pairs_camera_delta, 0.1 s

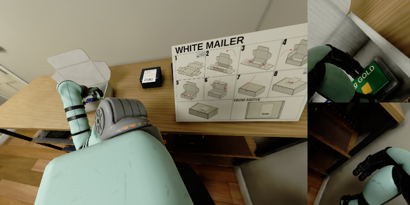R 396 393 187, 17 64 75, 39 -74 54, 37, tips 13 14 105, 18 64 106, 4 64 105. L -331 -26 644, 21 61 76, 12 76 -64, 38, tips 13 -12 105, 17 -62 105, 3 -63 105. Base. Head 69 46. Camera 1275, -21 -62 -76

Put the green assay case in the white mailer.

R: position x=+0 y=+0 z=+0 rotation rx=-0.1 ry=+0.0 rz=+0.0 thumb thumb_x=+0 thumb_y=+1 thumb_z=+0 index index_x=+1 index_y=+1 index_z=-1 middle middle_x=+0 middle_y=+0 middle_z=+0 | L: position x=+0 y=+0 z=+0 grip=-3 index index_x=+0 index_y=-1 index_z=+1 middle middle_x=+0 middle_y=+0 middle_z=+0 | base forward=+0 left=+0 turn_left=+0.0
